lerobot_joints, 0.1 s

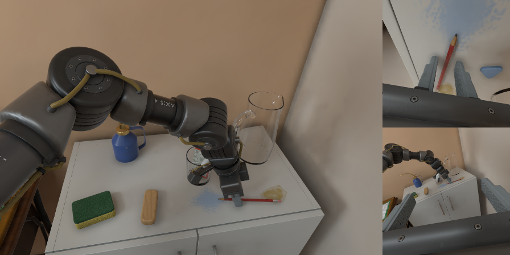R joints 69 42 -40 144 -44 -15 -68, 413 -35 332, 30 95 -7, 95 -31 -5, 110. L joints -61 120 29 76 -37 19 101, 575 606 18, 34 -7 -94, 19 98 0, 28. Torso joints 601. Camera 353 228 572, 17 77 -61, 98 -19 4
{"right_j1.pos": 68.6, "right_j2.pos": 42.1, "right_j3.pos": -39.6, "right_j4.pos": 143.8, "right_j5.pos": -44.1, "right_j6.pos": -14.7, "right_j7.pos": -68.1, "right_grip.pos": 100, "left_j1.pos": -60.9, "left_j2.pos": 120.2, "left_j3.pos": 29.0, "left_j4.pos": 76.1, "left_j5.pos": -37.2, "left_j6.pos": 19.2, "left_j7.pos": 101.1, "left_grip.pos": 26, "t1.pos": 601.5}

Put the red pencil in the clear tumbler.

{"right_j1.pos": 68.6, "right_j2.pos": 42.1, "right_j3.pos": -39.6, "right_j4.pos": 143.8, "right_j5.pos": -44.1, "right_j6.pos": -14.7, "right_j7.pos": -68.1, "right_grip.pos": 100, "left_j1.pos": -61.4, "left_j2.pos": 120.2, "left_j3.pos": 29.1, "left_j4.pos": 76.0, "left_j5.pos": -36.8, "left_j6.pos": 19.1, "left_j7.pos": 101.1, "left_grip.pos": 26, "t1.pos": 601.5}
